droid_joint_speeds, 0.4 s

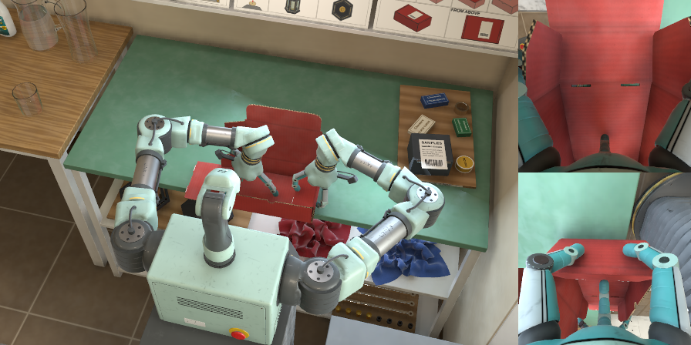R joints 83 39 -83 110 -126 102 67, 478 -136 57, 5 16 -99, -88 48 4, 71, tips 0 -42 147, 35 18 146, -42 24 146. L joints 86 18 -95 98 -140 122 69, 477 91 24, 2 25 -97, 86 49 14, 142, tips 0 110 127, 93 -53 130, -96 -55 129. Torso joints 265. Base. Camera -618 -270 1553, 59 16 -79, 25 -97 -1

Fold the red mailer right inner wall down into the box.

[0.11, -0.14, -0.18, -0.11, -0.07, 0.17, -0.04, 0.66, 0.000, 0.014, -0.002, -0.011, -0.005, -0.002, 0.015, -0.010, -0.003, 0.00, -0.01, 0.00, -0.02, 0.02, 0.01, -0.02, 0.00, 0.000, 0.000, 0.000, 0.004, -0.004, -0.002, 0.000, 0.000, 0.000, 0.000, 0.000, 0.000, 0.000]
